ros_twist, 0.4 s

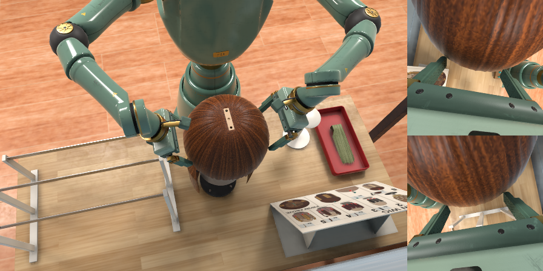R 549 -206 387, -1 48 -88, 100 -1 -1, 110. L 550 32 386, 1 -48 -88, -100 0 -1, 110. Base. Camera 920 -231 1205, -42 9 -90, 20 98 0

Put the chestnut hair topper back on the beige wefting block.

right_twist: {linear: {x: 0.002, y: -0.009, z: -0.176}, angular: {x: 0.00, y: 0.00, z: 0.00}}
right_gripper: {position: 0.110}
left_twist: {linear: {x: 0.002, y: -0.006, z: -0.175}, angular: {x: 0.00, y: 0.00, z: 0.00}}
left_gripper: {position: 0.110}
cmd_vel: {linear: {x: 0.000, y: 0.000}, angular: {z: 0.000}}
